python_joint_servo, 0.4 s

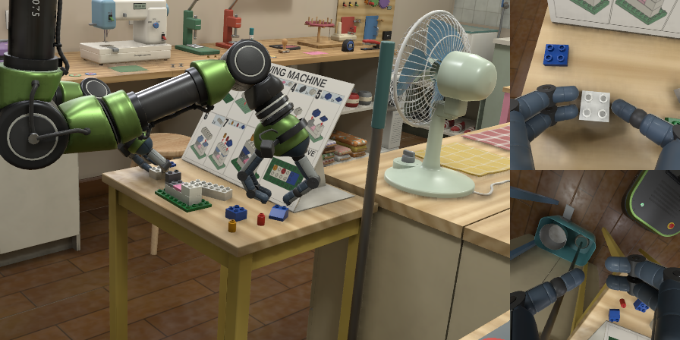R joints 16 -12 123 157 79 36, 400 -358 907, -1 1 -100, -59 81 1, 22, tips 0 -20 130, 12 19 130, -12 19 130. L joints -1 -15 98 49 -53 58, 501 154 795, 64 4 -77, 4 -100 -2, 35, tips 0 27 129, 12 -25 131, -12 -25 131. Torso joints 678. Base. Camera -342 -1149 1323, 62 72 -32, 77 -64 6
right.servo_j([0.283, -0.215, 2.149, 2.731, 1.373, 0.625])
right.gripper.move(0.022)
right.move_thumb(0.000, -0.020, 0.130)
right.move_index(0.012, 0.019, 0.130)
right.move_middle(-0.012, 0.019, 0.130)
left.servo_j([-0.017, -0.264, 1.709, 0.853, -0.926, 1.014])
left.gripper.move(0.035)
left.move_thumb(0.000, 0.027, 0.129)
left.move_index(0.012, -0.025, 0.131)
left.move_middle(-0.012, -0.025, 0.131)
torso.move(0.678)
base.move(0.000, 0.000, 0.000)

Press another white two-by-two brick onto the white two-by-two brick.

right.move_index(0.012, 0.019, 0.131)
right.move_middle(-0.012, 0.019, 0.131)
left.servo_j([-0.020, -0.261, 1.693, 0.861, -0.917, 1.002])
left.gripper.move(0.024)
left.move_thumb(0.000, 0.023, 0.129)
left.move_index(0.012, -0.018, 0.131)
left.move_middle(-0.012, -0.021, 0.131)
